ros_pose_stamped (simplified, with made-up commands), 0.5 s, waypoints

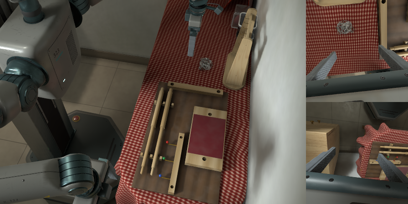R 420 -458 250, 9 14 -99, 2 99 14, 128. L 558 316 175, 0 0 -100, 1 -100 0, 128. Base. Camera 616 -713 1113, -13 58 -80, 97 22 0
right_pose: {position: {x: 0.4197, y: -0.4576, z: 0.2504}, orientation: {x: 0.013, y: 0.996, z: 0.072, w: 0.042}}
right_gripper: {position: 0.1280}
left_pose: {position: {x: 0.5576, y: 0.3160, z: 0.1747}, orientation: {x: 1.000, y: 0.004, z: 0.000, w: 0.000}}
left_gripper: {position: 0.1280}
base: {forward: 0.0000, left: 0.0000, turn_left: 0.000}

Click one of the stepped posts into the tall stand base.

right_pose: {position: {x: 0.4332, y: -0.4494, z: 0.2016}, orientation: {x: -0.004, y: 0.981, z: 0.170, w: 0.093}}
left_pose: {position: {x: 0.5576, y: 0.3158, z: 0.1748}, orientation: {x: 1.000, y: 0.004, z: 0.001, w: 0.000}}
base: {forward: -0.0001, left: -0.0001, turn_left: 0.000}
